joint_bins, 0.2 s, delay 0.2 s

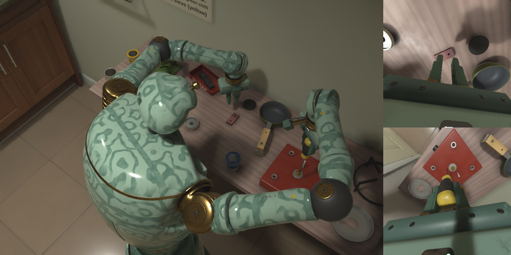R joints 137 42 -118 103 -94 102 -145, 466 -218 274, 1 0 -100, 24 97 0, 28. L joints 83 39 -78 100 118 -116 -12, 491 181 95, 0 0 -100, 93 -36 0, 19. Torso joints 327. Base. Camera -176 -598 1308, 31 51 -81, 83 -56 -4

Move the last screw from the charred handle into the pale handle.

128 128 128 128 128 128 128 1 123 146 135 122 127 130 103 44 128 128 128 128
